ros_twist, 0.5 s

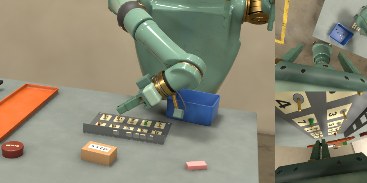R 609 -192 41, -14 -78 -61, 98 -18 0, 6. L 496 132 268, 0 0 -100, 0 -100 0, 110. Camera 1747 -117 522, -94 -3 -35, -5 100 6

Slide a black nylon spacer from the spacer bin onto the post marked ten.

right_twist: {linear: {x: 0.000, y: -0.001, z: -0.004}, angular: {x: -0.02, y: 0.00, z: -0.01}}
right_gripper: {position: 0.000}
left_twist: {linear: {x: 0.000, y: 0.000, z: 0.000}, angular: {x: 0.00, y: 0.00, z: 0.00}}
left_gripper: {position: 0.110}
